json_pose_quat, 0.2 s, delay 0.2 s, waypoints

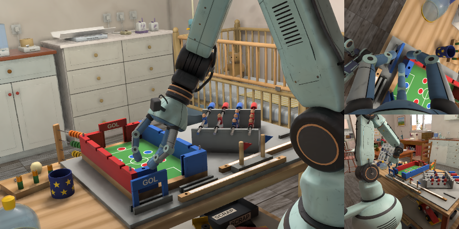R 210 -299 126, 58 9 -81, 14 -99 -1, 27, tips 0 -22 146, 18 11 146, -19 11 146. Base. Camera 519 505 489, -41 -87 -29, -89 44 -7
{"arm": {"position": [0.210, -0.299, 0.126], "rotation": [0.025, -0.949, -0.065, -0.308], "gripper": 0.027, "thumb": [0.000, -0.022, 0.146], "index": [0.018, 0.011, 0.146], "middle": [-0.019, 0.011, 0.146]}, "base": [0.000, 0.000, 0.000]}

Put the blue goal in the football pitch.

{"arm": {"position": [0.210, -0.299, 0.086], "rotation": [0.021, -0.951, -0.062, -0.303]}}
